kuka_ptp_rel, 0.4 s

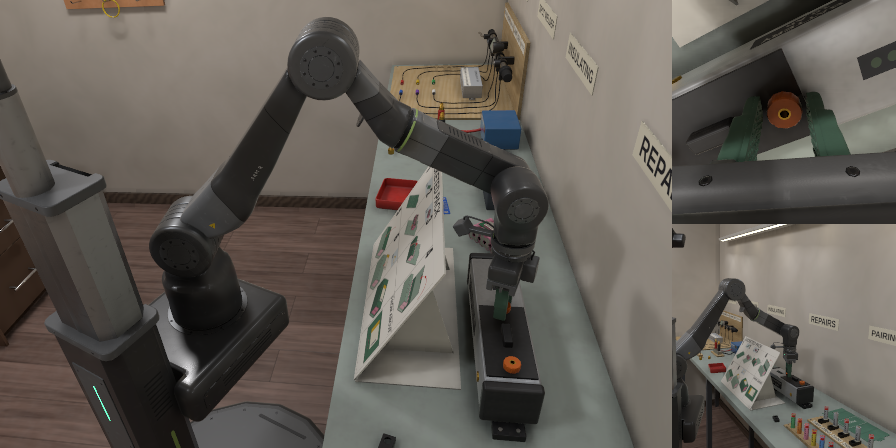R joints 64 48 70 0 62 -157, 254 -553 116, 0 0 -100, 100 5 0, 34. Torso joints 443. Base. Camera -488 -692 787, 70 45 -56, 51 -86 -6

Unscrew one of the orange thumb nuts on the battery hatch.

PTP_REL {A1 -0.03, A2 0.01, A3 -0.08, A4 0.02, A5 0.12, A6 12.41}
GRIP(40.2)
